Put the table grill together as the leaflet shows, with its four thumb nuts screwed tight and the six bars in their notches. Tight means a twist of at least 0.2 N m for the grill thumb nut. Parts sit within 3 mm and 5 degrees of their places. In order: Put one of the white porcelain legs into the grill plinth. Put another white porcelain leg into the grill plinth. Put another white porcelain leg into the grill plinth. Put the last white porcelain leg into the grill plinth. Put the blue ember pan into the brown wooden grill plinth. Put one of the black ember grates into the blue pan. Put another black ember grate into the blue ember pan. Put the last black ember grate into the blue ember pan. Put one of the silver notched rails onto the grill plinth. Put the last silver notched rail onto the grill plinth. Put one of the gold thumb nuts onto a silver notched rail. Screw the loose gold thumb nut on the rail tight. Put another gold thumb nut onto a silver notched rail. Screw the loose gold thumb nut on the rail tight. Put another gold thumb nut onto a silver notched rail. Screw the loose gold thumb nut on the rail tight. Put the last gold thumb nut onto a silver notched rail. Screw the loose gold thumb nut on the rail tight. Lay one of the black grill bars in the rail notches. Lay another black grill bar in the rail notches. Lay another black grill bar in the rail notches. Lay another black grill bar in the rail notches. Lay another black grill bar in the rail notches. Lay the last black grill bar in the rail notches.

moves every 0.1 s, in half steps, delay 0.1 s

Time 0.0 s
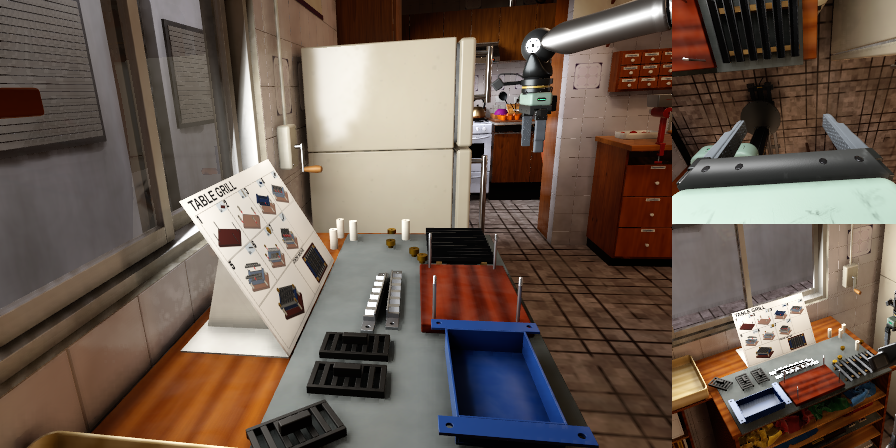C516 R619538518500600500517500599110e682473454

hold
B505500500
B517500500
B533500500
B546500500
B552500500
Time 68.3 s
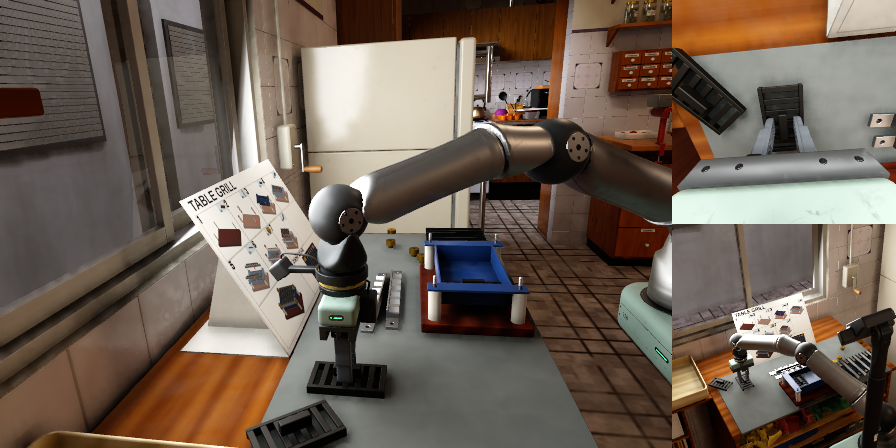C516 R500596383500600500517500599026e583525417

hold
hold
R500500500498500500481
hold
R500500502500500500500
hold
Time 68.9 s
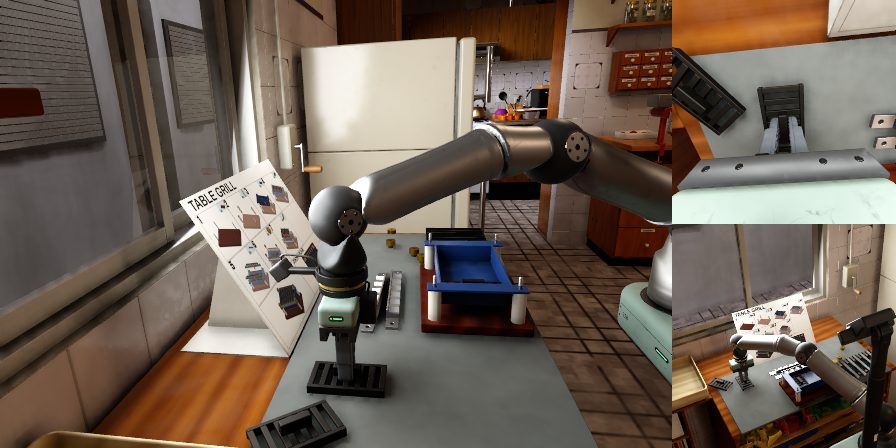C516 R500596383500600499517501599011e583525417

R500496500
R500482500
R500462500
R500440500
R500424500
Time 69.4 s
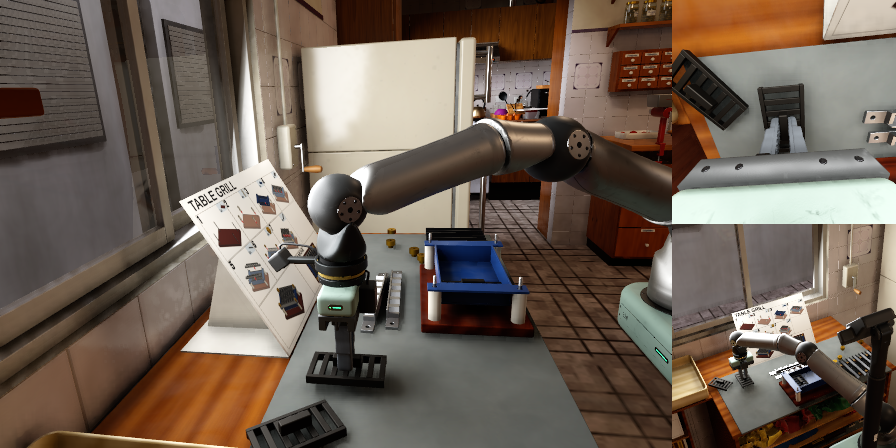C516 R500590383500600500517500599011e583524417

R500426500
R500444500
R500470498
hold
hold
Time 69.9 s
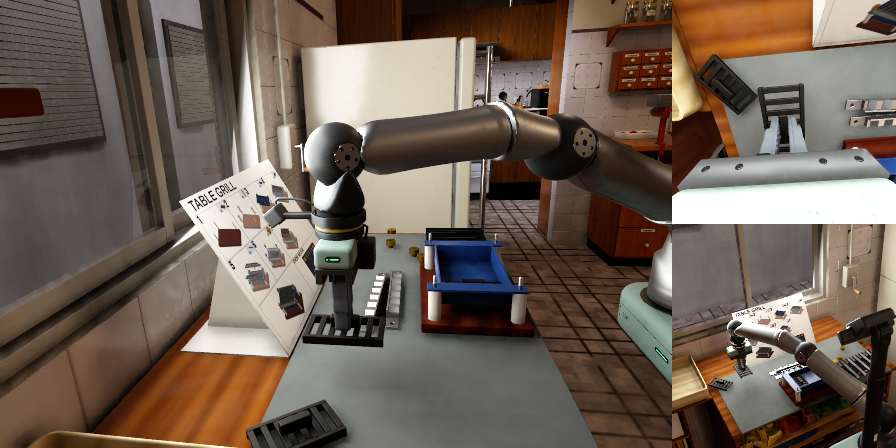C516 R500576383500600500517500599011e584524416

hold
R502478502
R505456507
R520444521
R537446537
R555460555
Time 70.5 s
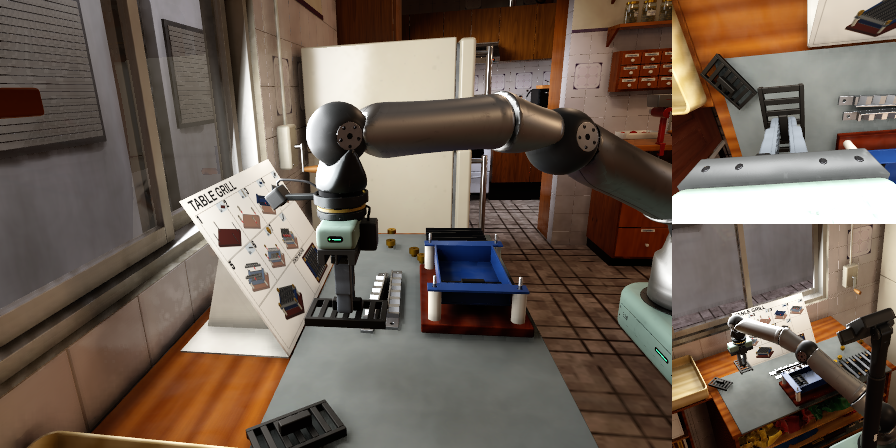C516 R502569385500600500517500599011e586519417

R569484569e568394570
R576494574
R578496575
R576498572
R575498576
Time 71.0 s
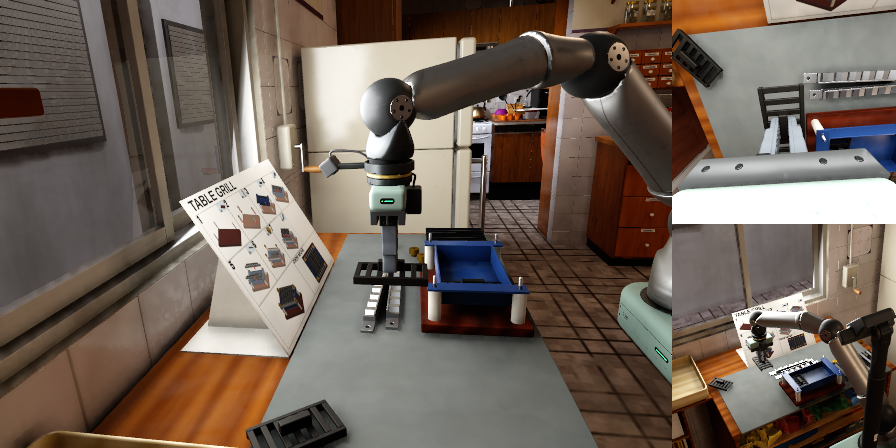C516 R520564403500600500517500599011e605492433

R576498574
R574498574
R574498574
R576500574
R574498574
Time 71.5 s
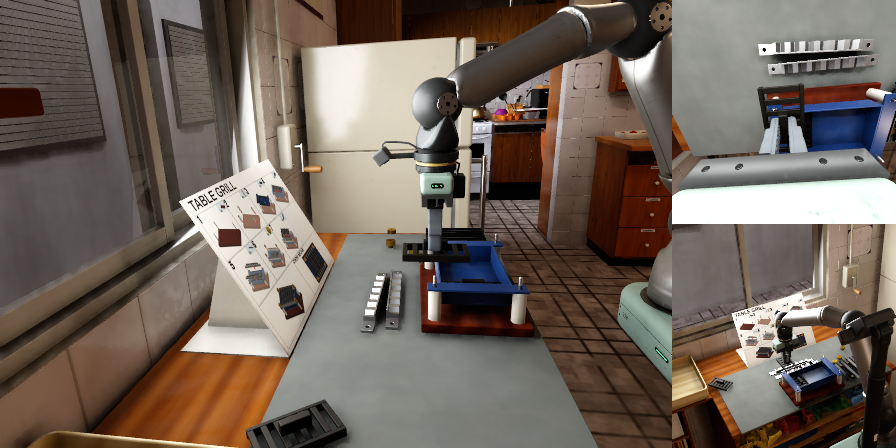C516 R541564424500600500517500599011e626478442

R570500571
R559516558
R544532542
R523540524
R508538510
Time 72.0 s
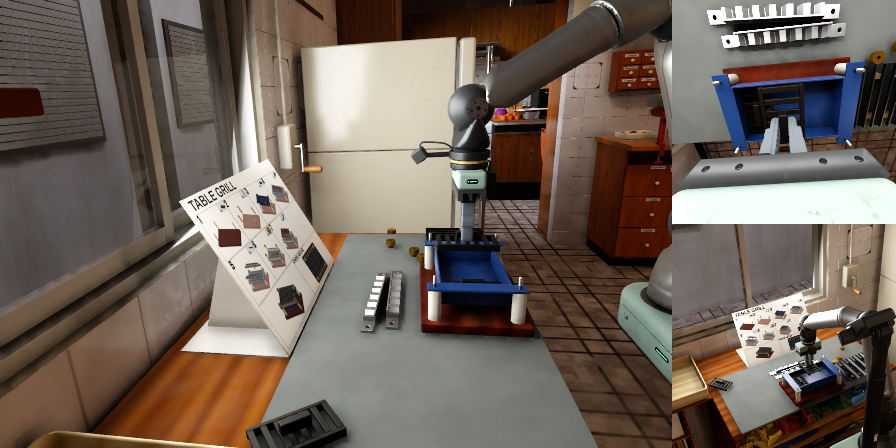C516 R558568441500600500517500599011e641473443

R502522502
hold
R500498498
hold
hold
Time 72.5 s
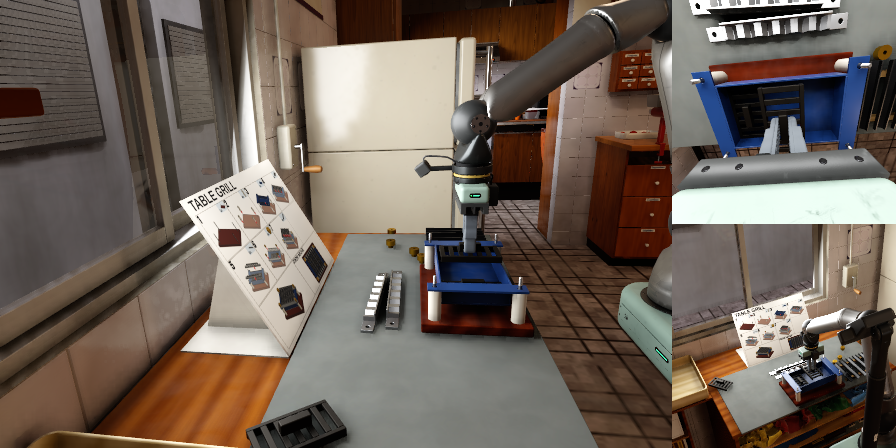C516 R560574442500600500517500599011e640473444

hold
hold
R498510500
R498524500
R498538500
R500544500
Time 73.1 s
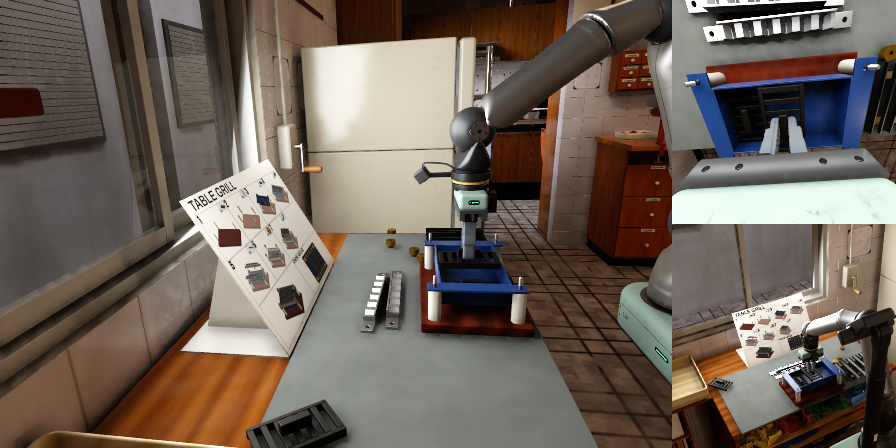C516 R559578442500600500517500599011e638474444

R502538500
R502526500
R500512500
hold
hold
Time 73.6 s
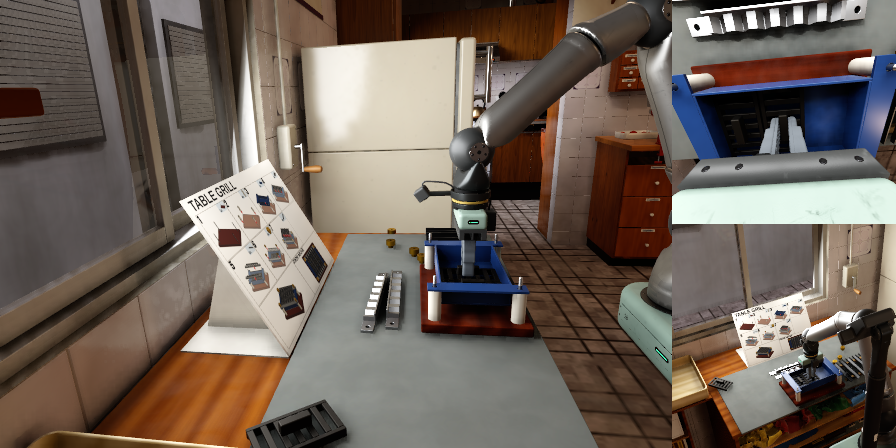C516 R559585442500600500517500599011e634475445

R500502500500500500515
R500502500500500500514
hold
hold
R500496500
R500480500
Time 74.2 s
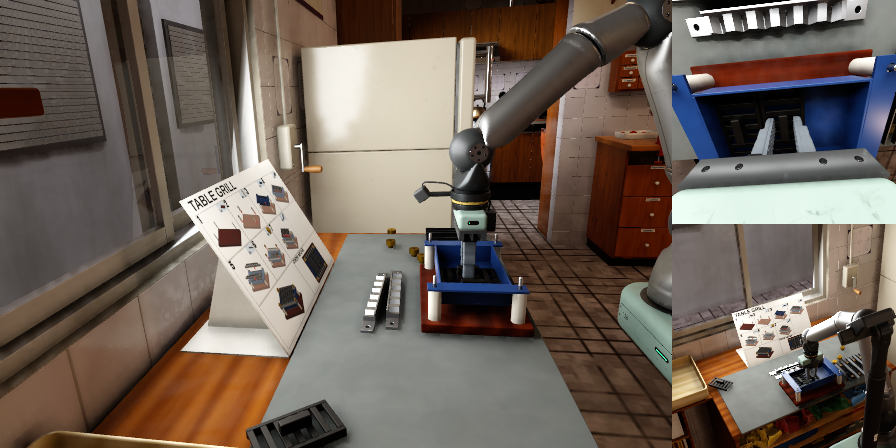C516 R559585442500600500517500599025e634475445

R500458500
R500430500
R498410498
R488414487499496504500
R474432472501492506500
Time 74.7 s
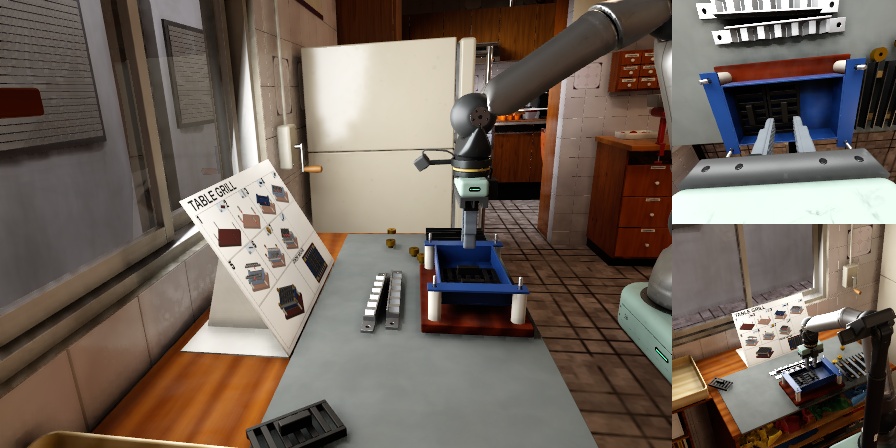C516 R559568441499600500517500599025e641473443

R454464449500488508500
R439496431499484512500
R431514423501484515500
R431520421501484515500
R431524421499482514500
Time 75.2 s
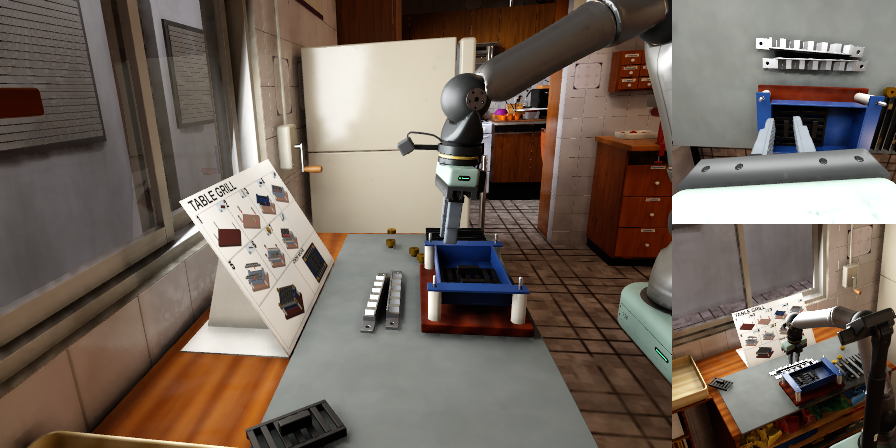C516 R544563425489599500503501600025e636474441

R429524421498482516500
R429522421500482516500
R431522421498482516500
R431522421497482516500
R432522419497482516500
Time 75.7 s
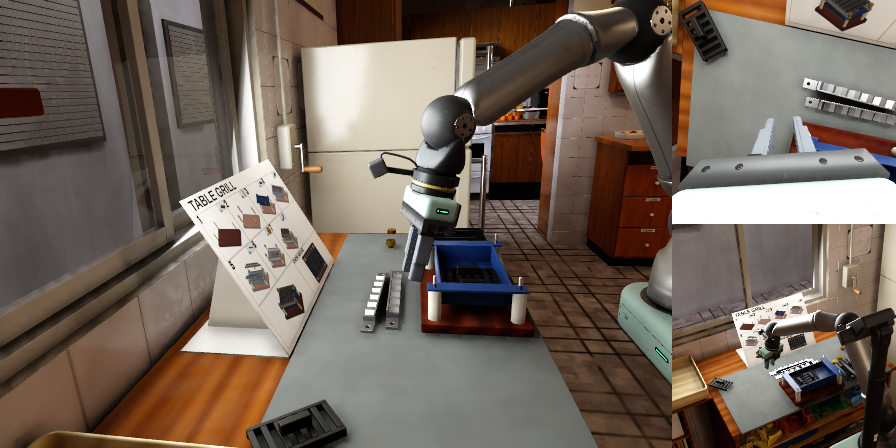C516 R525570403476597496486501599025e620482437

R430522419497482516500e443540479
R430522419497482516500e444544477
R429522421497482516500
R430522419495482515500
R431522421495482515500
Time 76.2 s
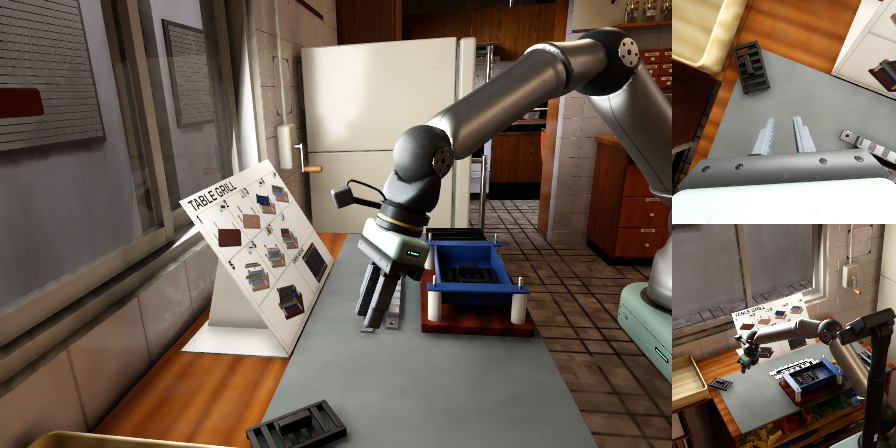C516 R505576380464593488469501595025e604493430

R431522421495482515500
R437524425495484515500
R446526437495486513500
R466530460498490510500
R484534482
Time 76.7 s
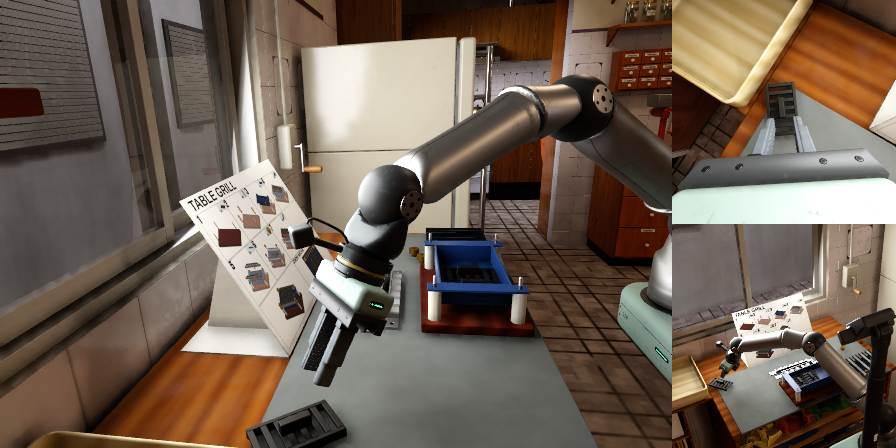C516 R489582361456587478455500589025e591510420

R493520494
R498506500
hold
hold
hold
R494510499
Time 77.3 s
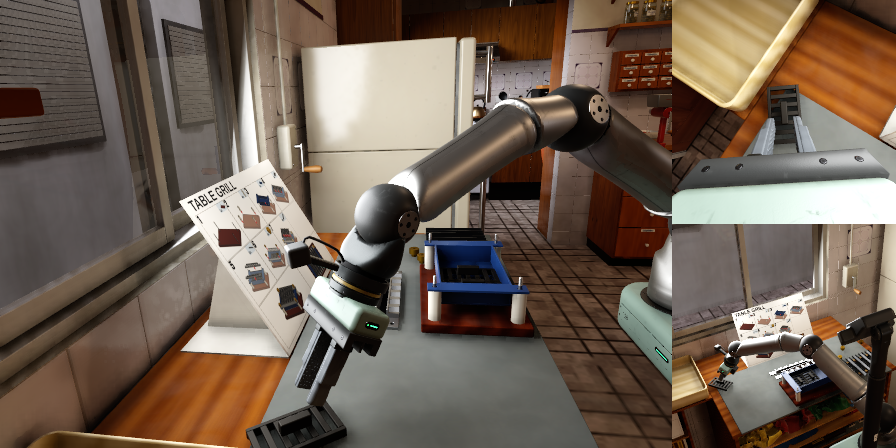C516 R488586359455587477454500589025e589513418

R489520495
R483530492
R481534492
R485530495
R491520496
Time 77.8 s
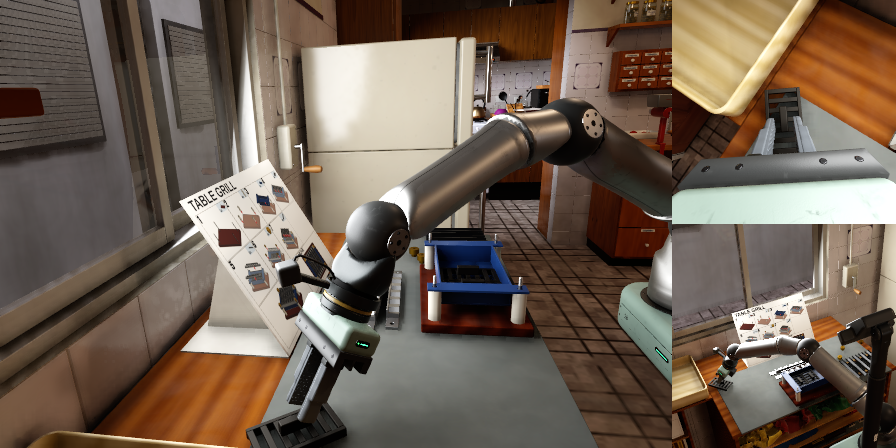C516 R484592358456587477454500589025e586519416

R497508497
R498502498
hold
hold
R500500500500500500482
hold
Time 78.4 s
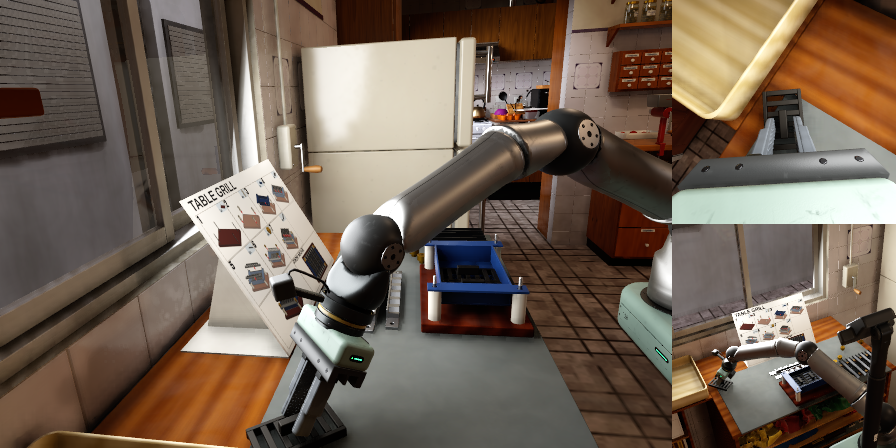C516 R483595357455587477454500589025e585522415

hold
hold
R500490500
R500474500
R500450500
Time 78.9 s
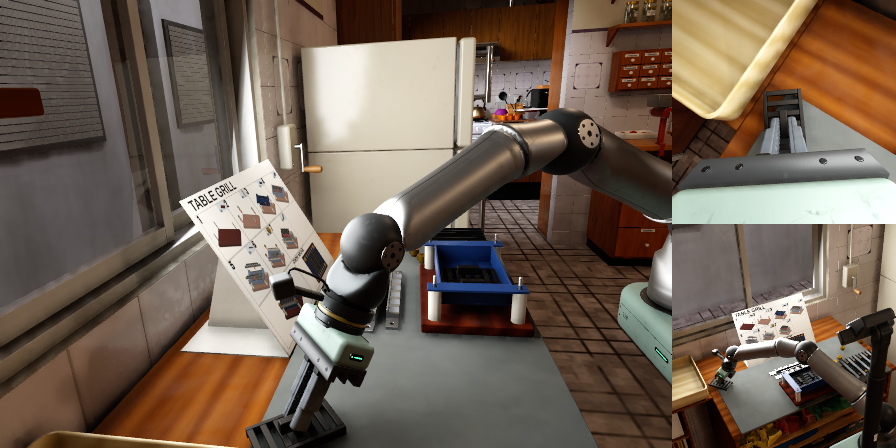C516 R483594357456587478454500589011e585522415

R500428500
R500424500
R500434500
R500456500
R500480500
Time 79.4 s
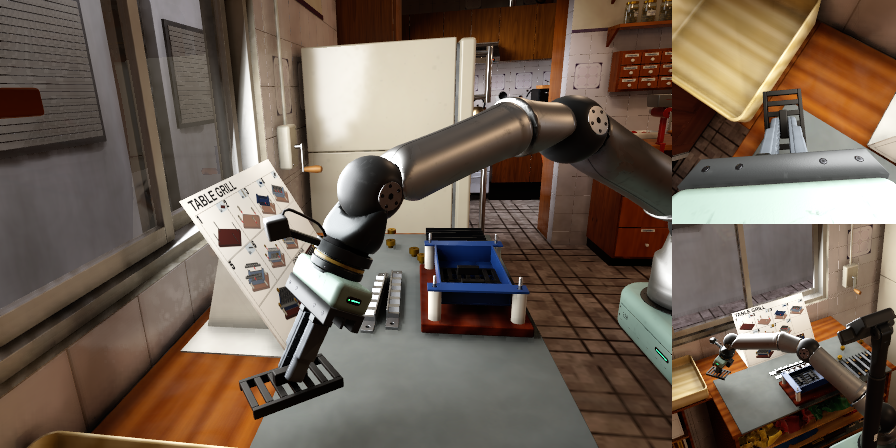C516 R483576357455587478455500589011e587517415

hold
hold
hold
R502480500
R505460505
R518446522500504500500
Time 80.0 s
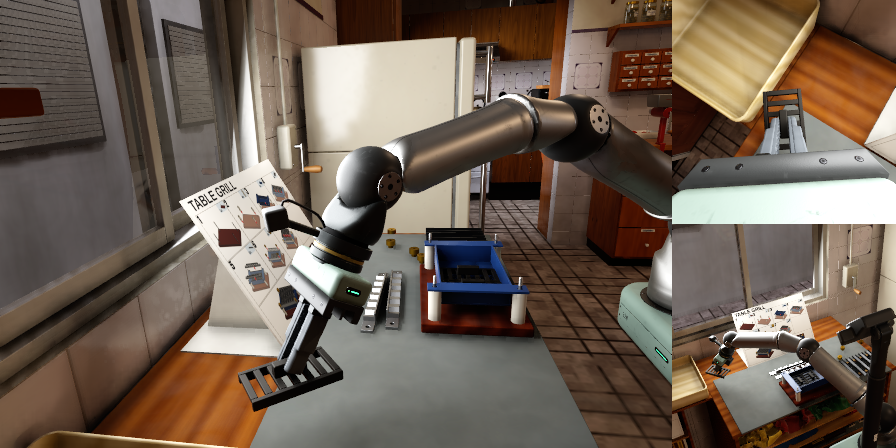C516 R483574357456587478455500589011e588516415

R532446542500508500500
R548464562498510500500
R559486575498514500500e559418558
R564496582500516500500e564424553
R564496580502514500500
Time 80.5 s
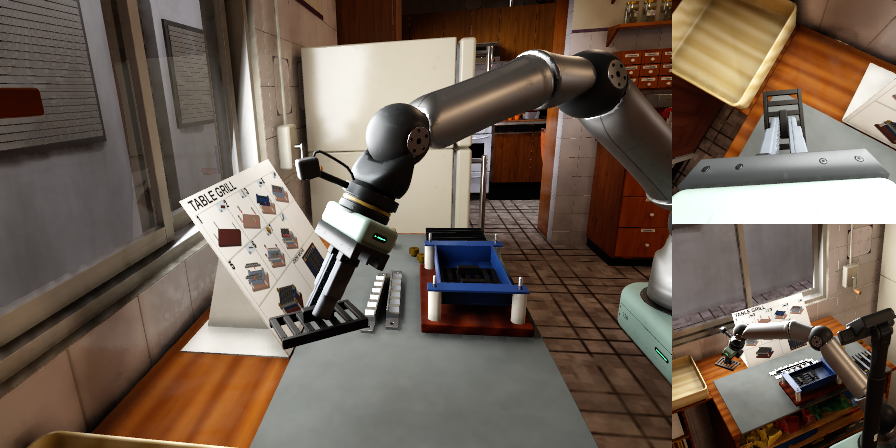C516 R493564371453586480462500593011e599499425

R564496582500514498500
R564498582500516498500
R564498582500516500500
R564498582500514500500
R564496582500514498500
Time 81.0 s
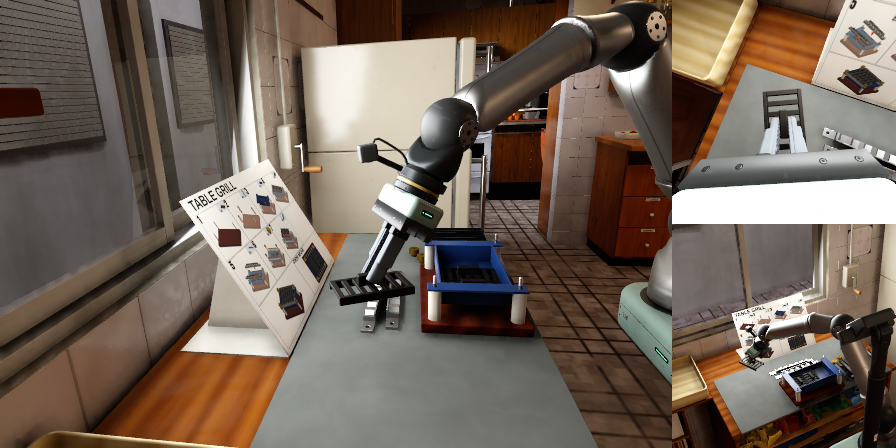C516 R511563393451586488476500597011e618483435

R564496580500516498500
R564498580500516500500
R564498582500514500500
R562498581500514498500
R562498581500516498500
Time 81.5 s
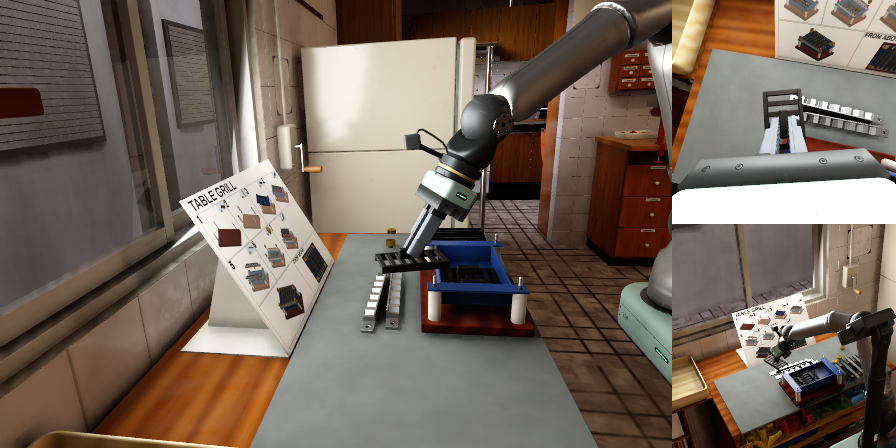C516 R529563416450586494490501599011e638474439

R564498582500516500500
R564496580500514500500
R564496580500514500500
R564498582502516498500
R564498580500516498500
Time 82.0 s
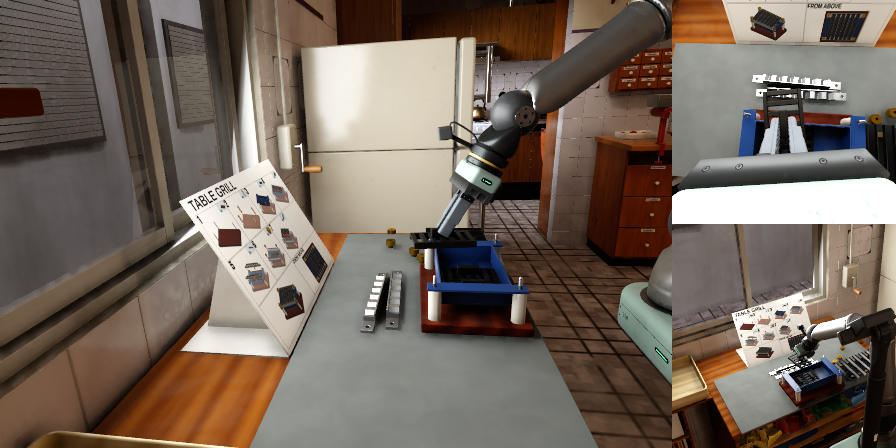C516 R547562439450586502504501600011e657470439

R561502575500514500500
R550520562500510500500
R533538544500508500500
R516544522
R507538508
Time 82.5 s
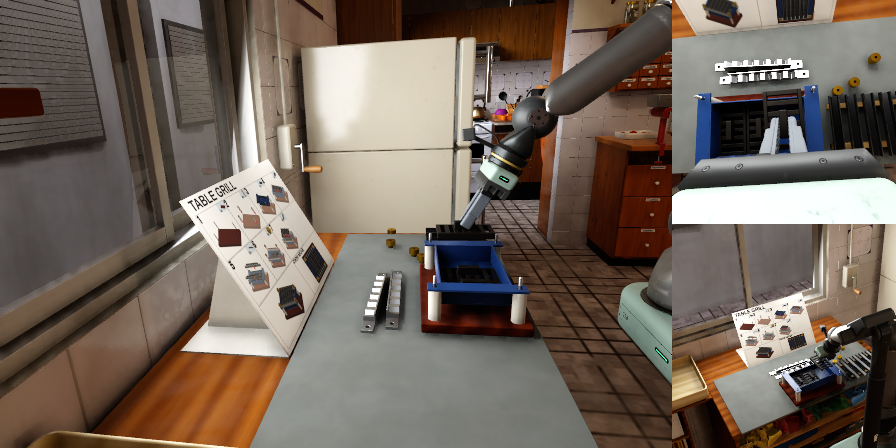C516 R561567457450586507516501599011e666469437

R502522500
hold
hold
R500498500
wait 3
R500512500502500500500
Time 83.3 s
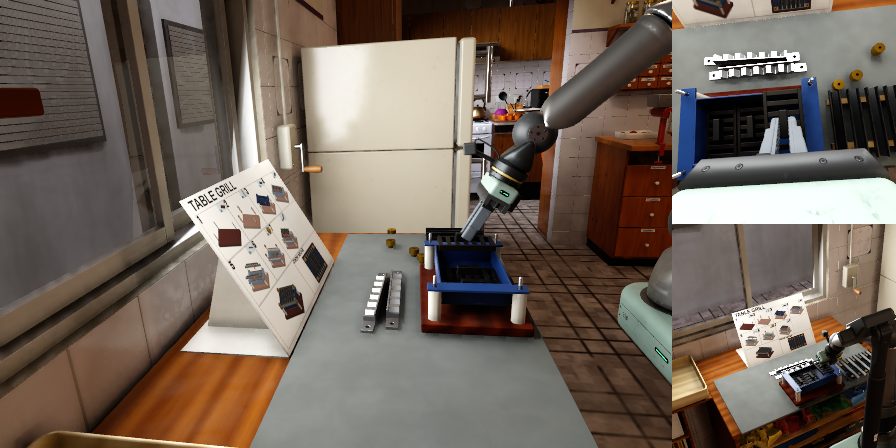C516 R562573458450587508517501599011e664469438

R498526500
R498536500
R500542500
R500538500
R500528498
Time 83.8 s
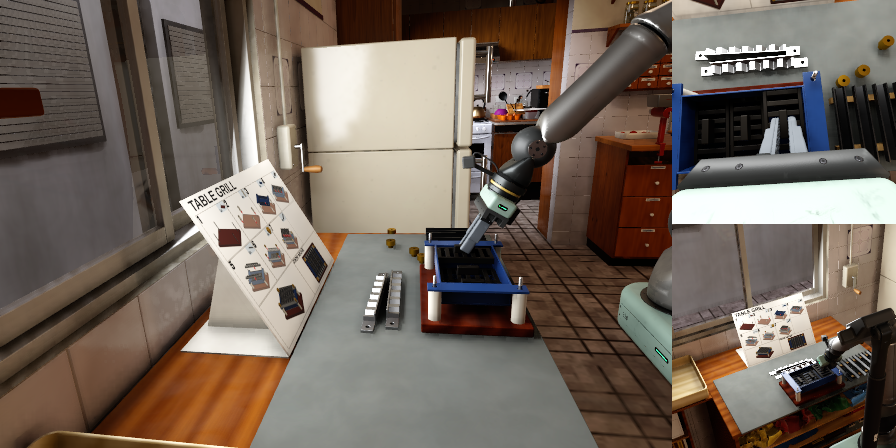C516 R562580458450586509517500599011e658470440

R500512498
hold
hold
R500502500500500500514
hold
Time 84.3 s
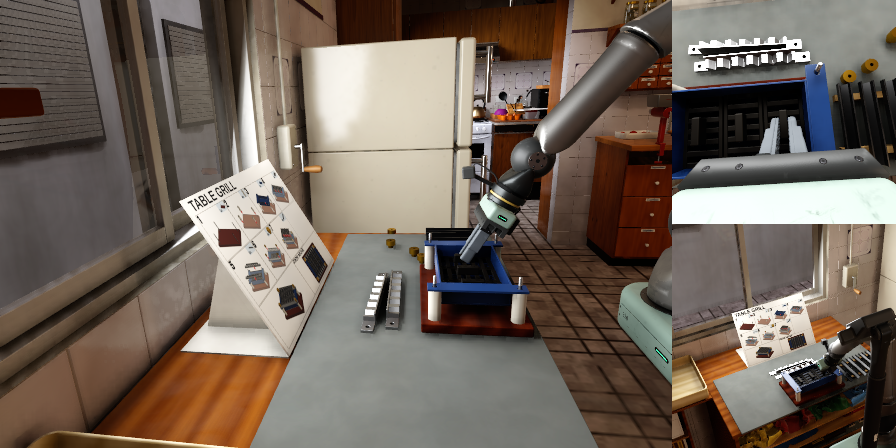C516 R562584457450586509517500599011e655470441

hold
hold
R500490500
R500470500
R500448500
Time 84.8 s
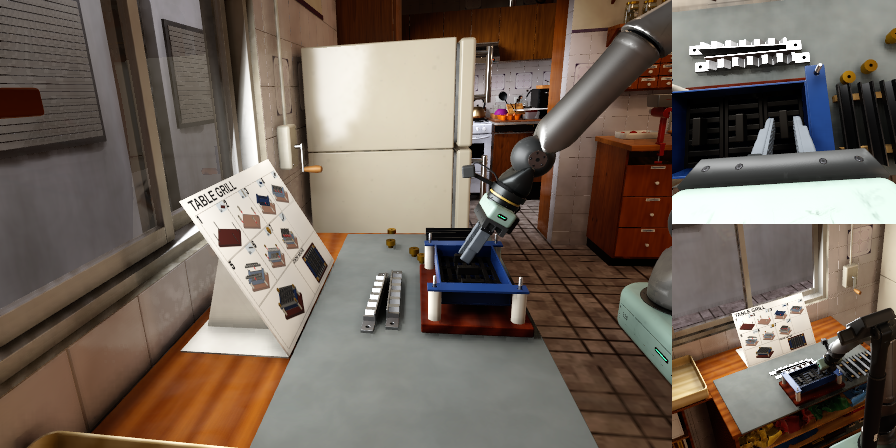C516 R562582458450586509517500599025e655470441

R496430499500498500500
R488438497501490496500
R477464493500478492500
R460490487501464488500
R445504482502450482500
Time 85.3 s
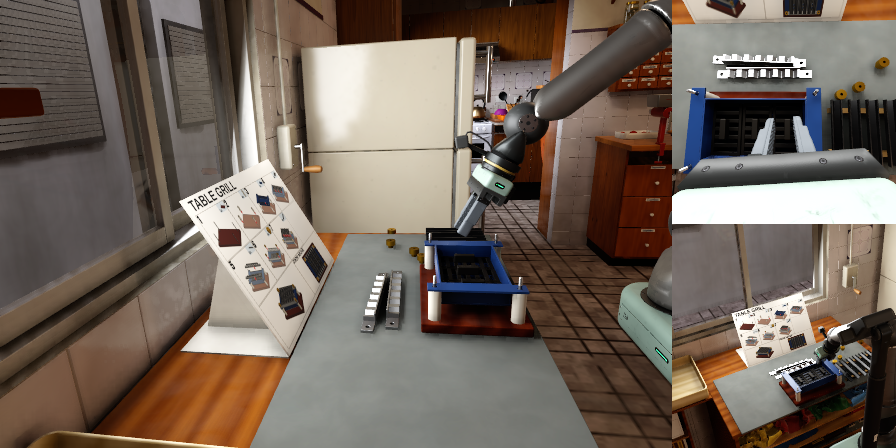C516 R558569456453588503504499600025e662469439

R431512479503436476500
R419514476508424475500
R415512475511418476500
R415512477515416477500
R416512481519420480500e383558529
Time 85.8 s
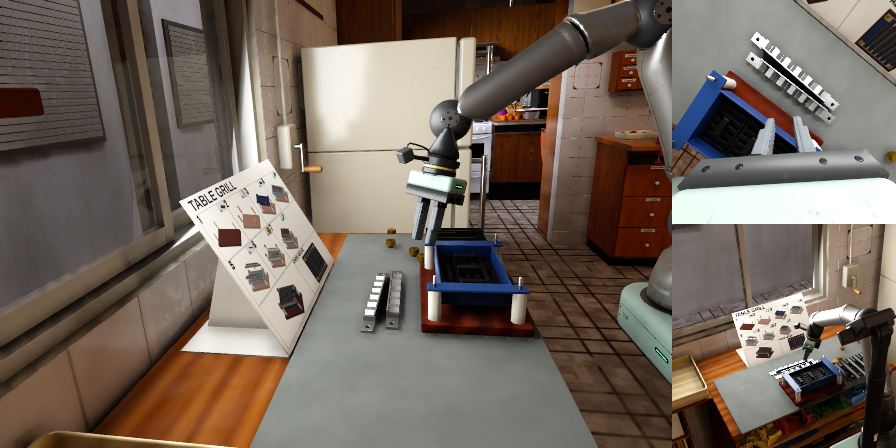C516 R537572450480597487440499580025e634475448

R418510482520424484500
R429510488519434488500
R443512489516448491500
R461526493511464496500
R475550494506478499500
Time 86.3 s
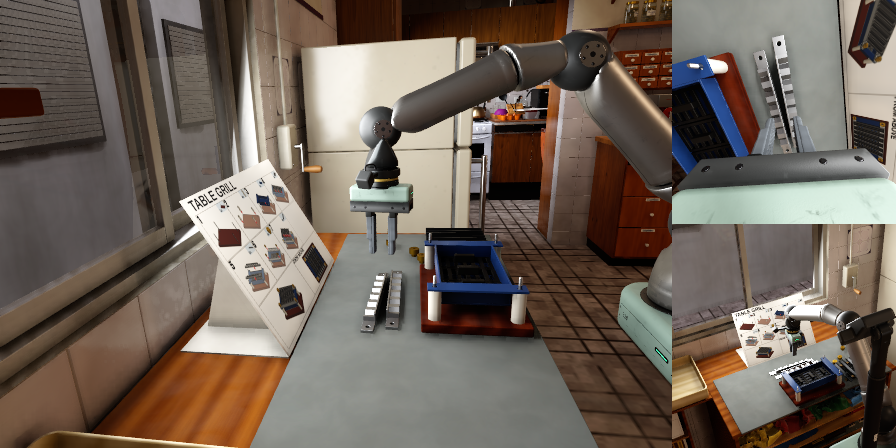C516 R518575446499600497404500529025e607491452

R486560497504490499500
R494554499502496500500
R500534500
R502514502
R500502500
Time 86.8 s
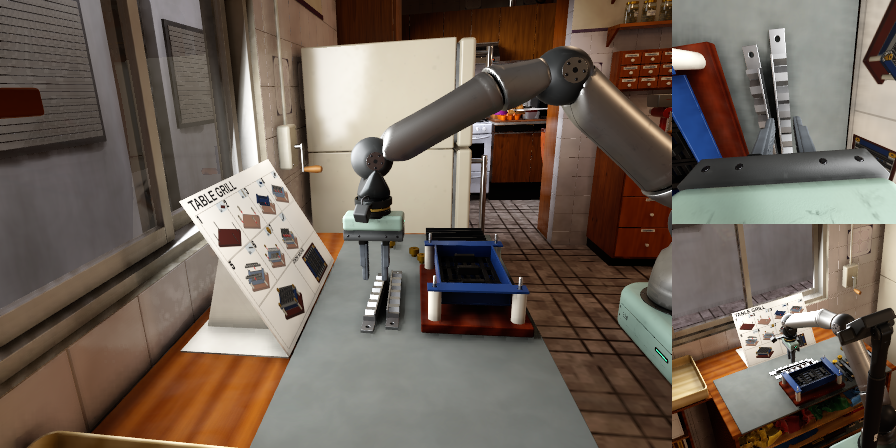C516 R516588446500600500402500521025e600498452

hold
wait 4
R500514500
R500528500
R500536500
R500536498
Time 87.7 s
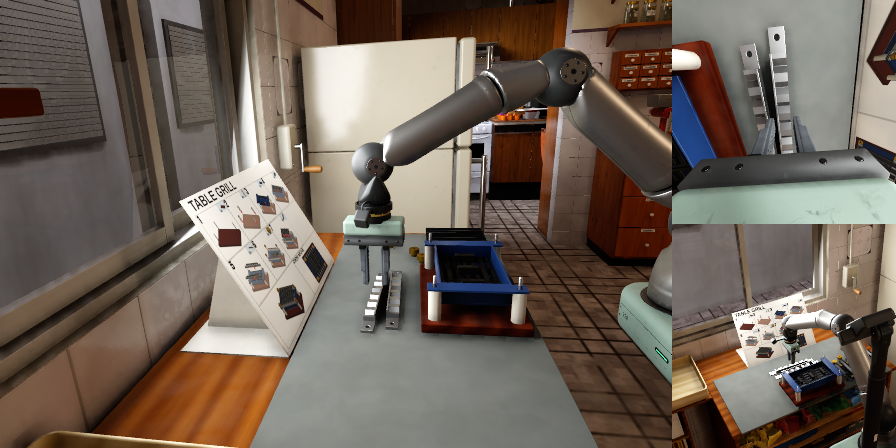C516 R516591446500600500402500522025e599498452

R500534500
R500528500
R500516500
hold
hold
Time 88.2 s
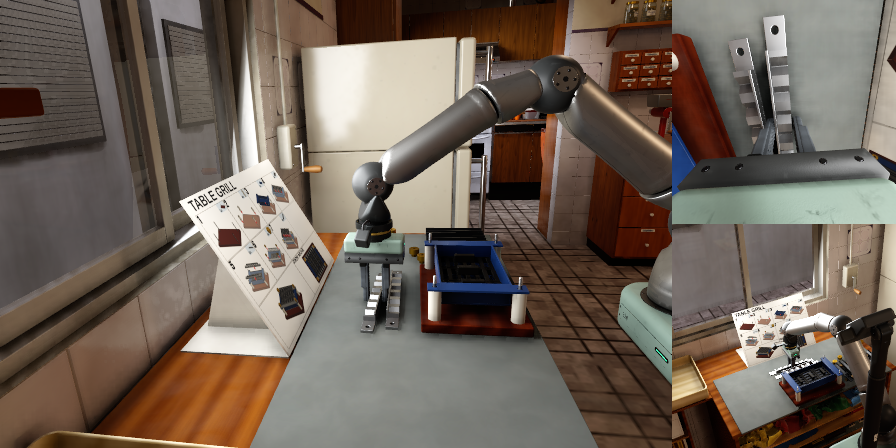C516 R516599446500600500402500522025e597501452

R500500500500500500489
hold
hold
hold
R500496500
R500482500
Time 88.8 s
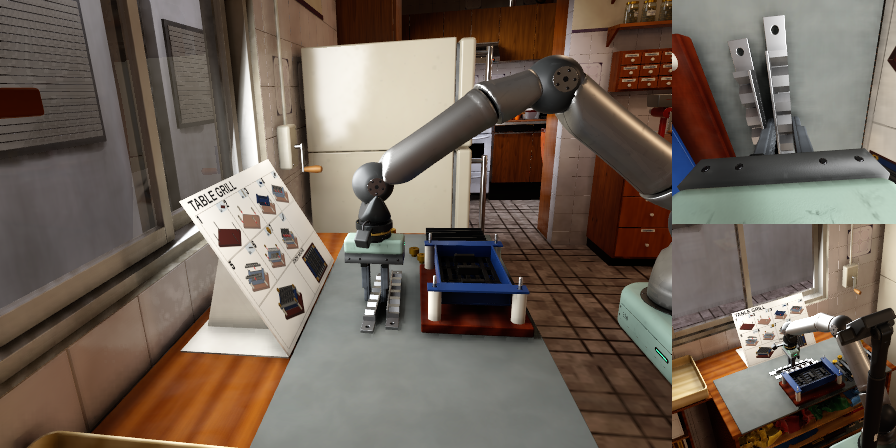C516 R516599446500600500402500522022e597501452

R500462502500500500490
R502440500
R500424500
R500428500
R500444500
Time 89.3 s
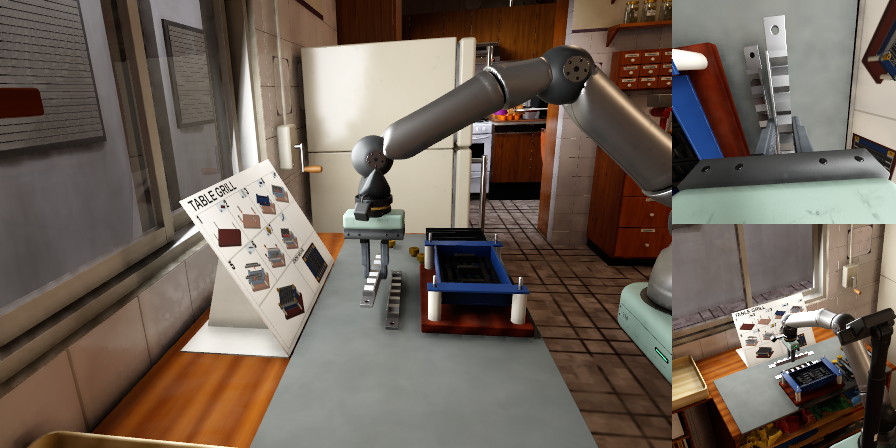C516 R516585446500600500402500522022e601497451

R500468500
hold
hold
hold
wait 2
R502480498
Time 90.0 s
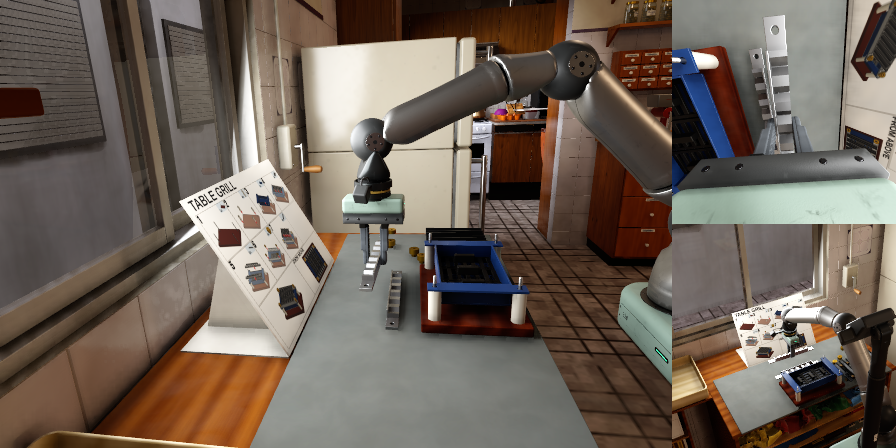C516 R516579446500600500402500522022e602495451

R506462499
R524450503
R546450506
R572462510500498500500
R588480511
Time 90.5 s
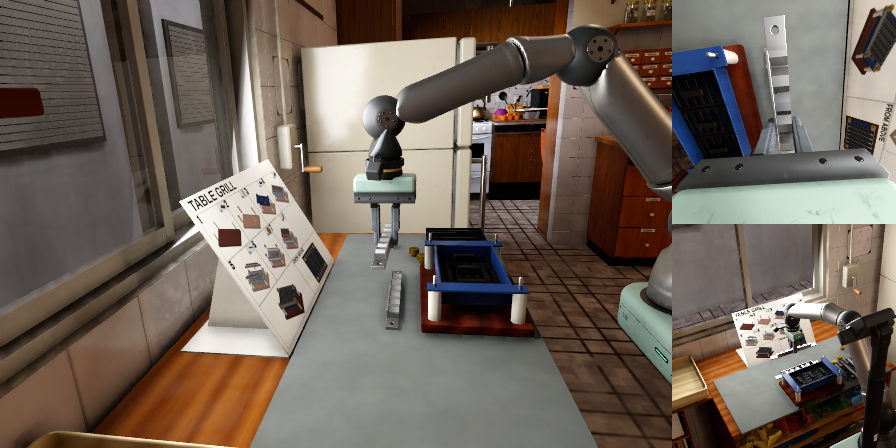C516 R523569446500600500402500521022e609490451

R594488511500498500500
R596490511
R597490513500498498500
R598492511500496498500
R596492511
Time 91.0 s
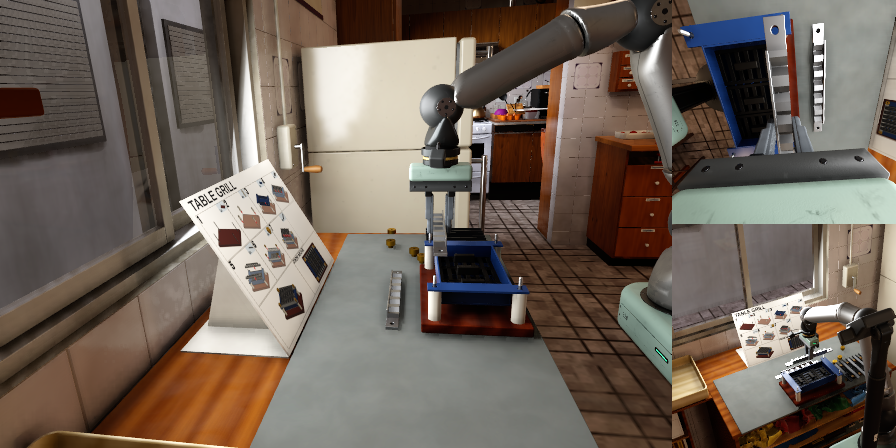C516 R550566450499600500402500519022e632476449

R594492511
R580500509498498500500
R562510508
R536520506
R516526503
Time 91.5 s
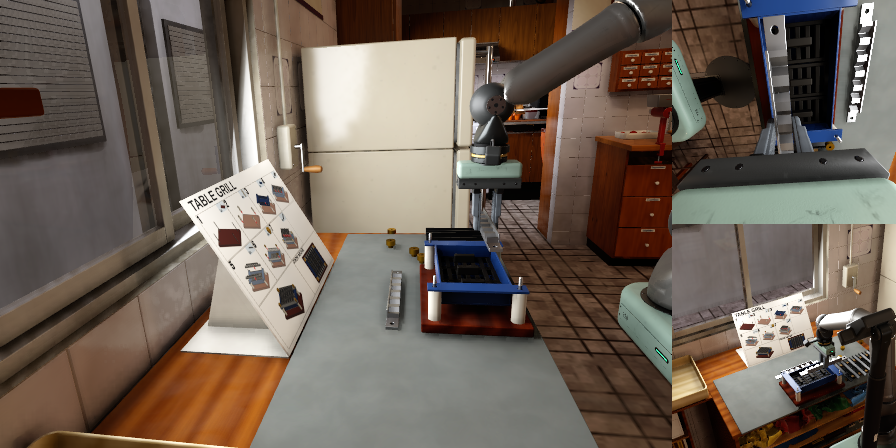C516 R571568452499600499402499517022e652470442

R504518501
hold
hold
hold
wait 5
R506500481
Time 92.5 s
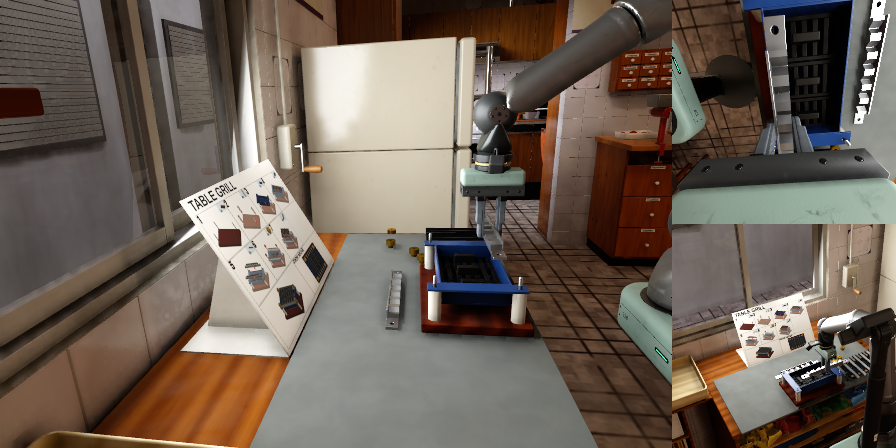C516 R572571452500600499402500517022e652470442

R513500460
R516498446
R516502444500498498500
R513508460
R507516477500500500500
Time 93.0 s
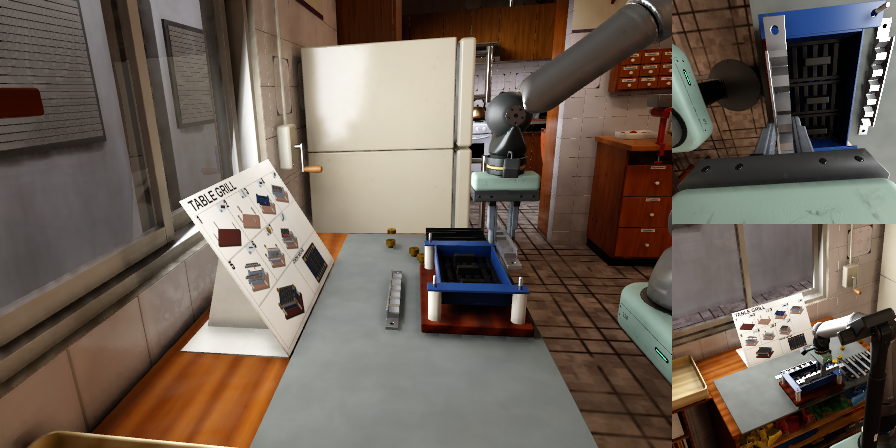C516 R575571442500600500401500517022e655470440

R502520492
R500520498
R502520500
R502520500
hold
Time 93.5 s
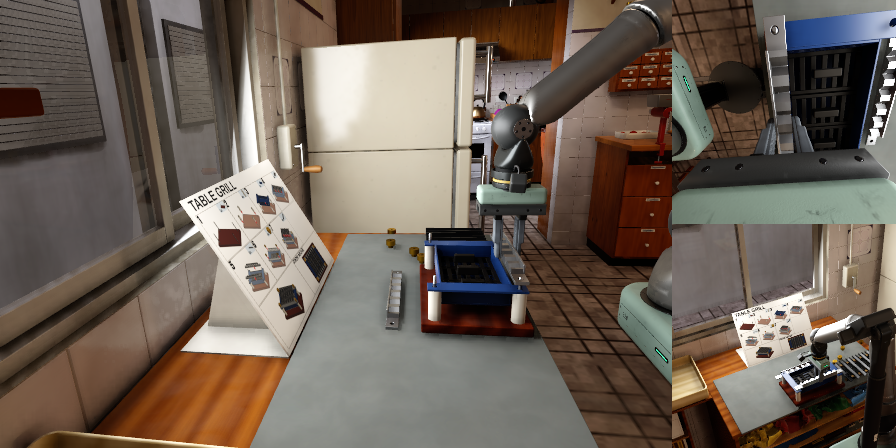C516 R576577439500600499401500517022e653470440

hold
R500498500
hold
hold
R500500500
R500504500
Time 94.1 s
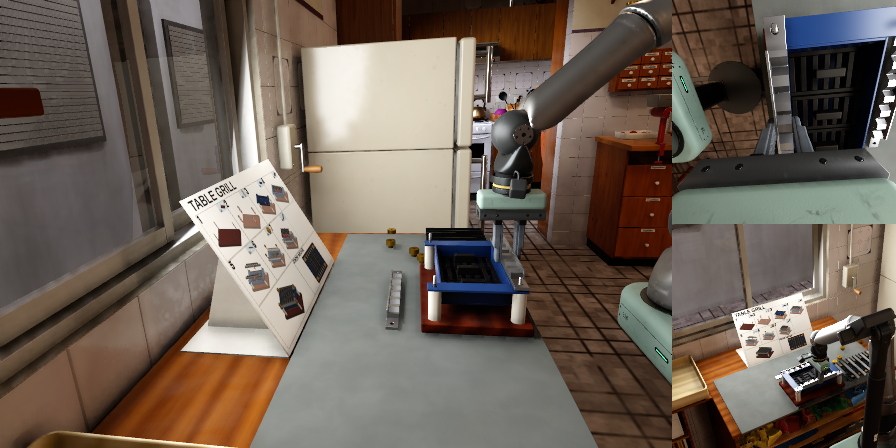C516 R576579439500600500401500517022e652470441

hold
R500500500
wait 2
R500502500500500500514
R500502500500500500511
hold
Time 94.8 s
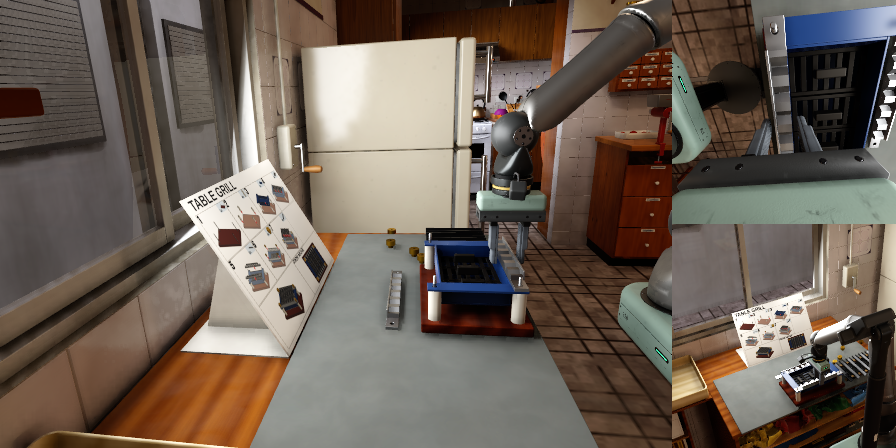C516 R576579439500600500401500517036e652470441

hold
R500488500
R500468500
R496448501
R487438503
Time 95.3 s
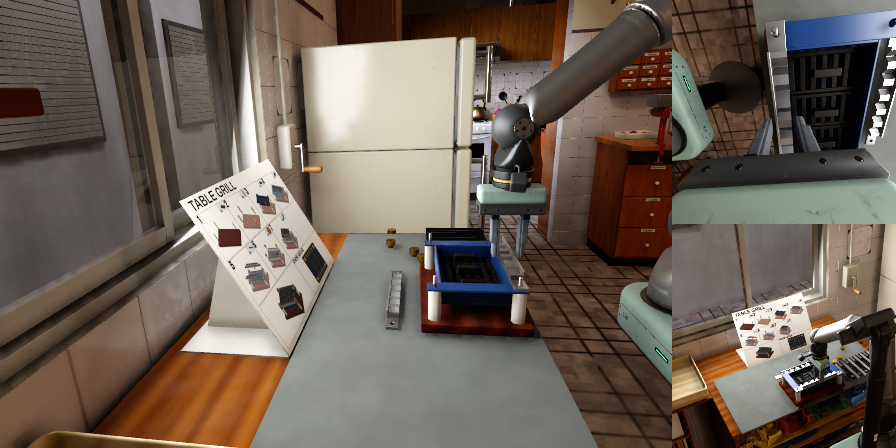C516 R576574439500600500401500517033e654470440

R466452507
R438482511
R415508514
R402518517
R396522518
